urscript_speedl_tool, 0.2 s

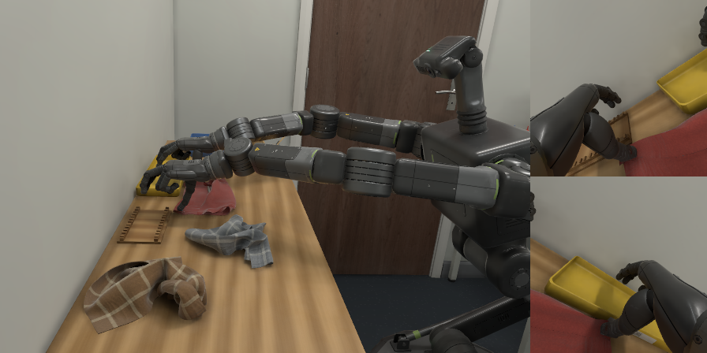R -240 391 1178, -49 87 -5, -87 -49 -3, 82, tips 15 -2 124, 24 94 126, 6 94 125, -10 40 66, -22 39 59. L -227 391 972, -50 87 1, 87 50 6, 81, tips 15 2 124, 24 -94 125, 7 -94 126, -10 -40 66, -21 -39 60. Base. Camera 1231, 2 32 95, 100 -6 0

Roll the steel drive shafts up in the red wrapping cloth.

speedl(in_tool([0.004, 0.015, -0.038, 0.00, 0.00, 0.00]), a=5) # right
rq_move(42) # right
set_thumb([-0.006, 0.008, 0.004]) # right
set_index([0.000, 0.000, 0.000]) # right
set_middle([0.000, 0.000, 0.000]) # right
set_ring([0.000, 0.000, 0.000]) # right
set_little([0.000, 0.000, 0.000]) # right
speedl(in_tool([0.002, -0.022, -0.035, 0.00, 0.00, 0.00]), a=5) # left
rq_move(43) # left
set_thumb([-0.010, -0.002, 0.006]) # left
set_index([0.000, 0.000, 0.000]) # left
set_middle([0.000, 0.000, 0.000]) # left
set_ring([0.000, 0.000, 0.000]) # left
set_little([0.000, 0.000, 0.000]) # left
set_base([0.000, 0.000, 0.00])
